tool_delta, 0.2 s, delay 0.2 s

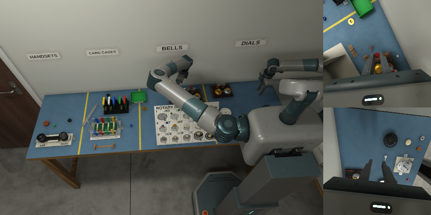R 675 1253 1022, 0 100 1, 2 1 -100, 36. L 83 1247 1080, -21 98 5, 26 0 96, 21. Base. Camera 1421, -2 81 58, 100 2 0

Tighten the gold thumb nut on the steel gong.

R595565461499500470500 L401565474493500529479 B500500500
